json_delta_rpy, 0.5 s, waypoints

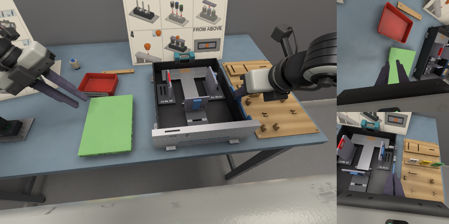R 435 -269 82, 50 0 -86, 1 -100 0, 4. L 454 241 85, 0 -43 -90, 36 -85 40, 24. Base. Head -6 56. Camera 140 -7 446, 56 -6 -83, -10 -100 0

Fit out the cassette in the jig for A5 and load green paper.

{"right": {"position": {"x": 1.4, "y": -1.0, "z": -7.6}, "rotation": {"roll": 0.1, "pitch": -0.1, "yaw": 0.0}, "grip": 0.00}, "left": {"position": {"x": 0.5, "y": -0.1, "z": -0.5}}}
